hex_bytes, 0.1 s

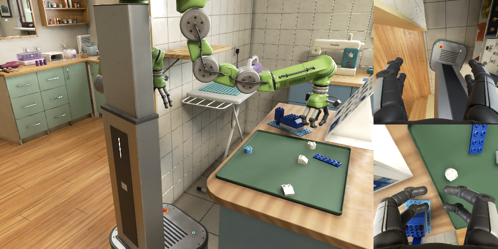R 539 466 1112, 0 100 1, -80 0 -60, 28, tips 18 -22 131, 18 22 131, -18 22 130, -18 -22 130. L -163 471 1478, 0 100 0, 80 0 -59, 126, tips 18 74 147, 18 -74 147, -18 -74 147, -18 74 147. Base. Camera 549, 0 38 93, 100 1 0

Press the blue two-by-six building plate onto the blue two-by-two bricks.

8FF89C82F7F88017F0C65800800800800800800800800800800800800800800800800800800000800800800800800800800800800800800800800800800
